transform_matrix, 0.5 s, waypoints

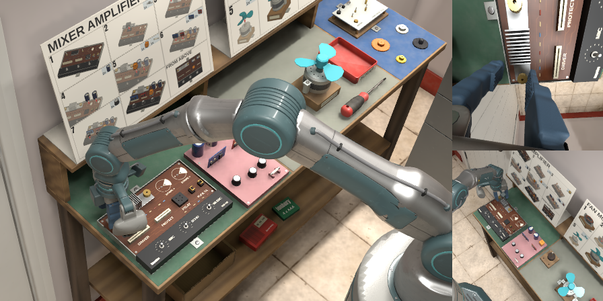R 658 251 24, -1 -1 -100, -92 40 1, 44. Base. Camera -41 876 1429, 36 -52 -77, -76 -64 8
matrix: -0.397 -0.918 -0.012 0.658 -0.918 0.397 -0.005 0.251 0.010 0.009 -1.000 0.024; gripper: 0.044
base: 0.000 0.000 0.000

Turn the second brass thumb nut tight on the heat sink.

matrix: -0.399 -0.917 -0.006 0.654 -0.917 0.399 -0.004 0.249 0.006 0.004 -1.000 0.024
